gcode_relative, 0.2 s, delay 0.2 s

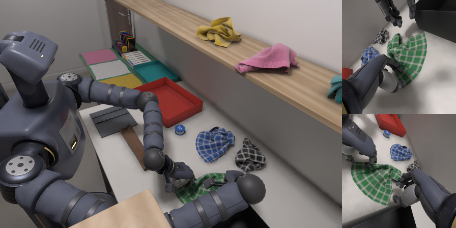R 663 -198 901, 0 0 -100, 22 98 0, 28, tips 14 25 124, 21 68 125, 4 67 125, -13 69 121, -27 71 109. L 518 -119 828, 0 0 -100, -96 -27 0, 27, tips 15 -26 124, 24 -68 125, 6 -68 125, -10 -40 66, -21 -39 59. Base. Camera 425 -609 1588, 7 78 -62, 100 -8 1

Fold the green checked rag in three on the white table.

T1 G91 G1 X0.4 Y-0.4 Z2.6 A0.1 B0.2 C-0.4 S28.1
T2 G91 G1 X0.3 Y-0.2 Z-1.9 A0.0 B0.0 C0.0 S26.9
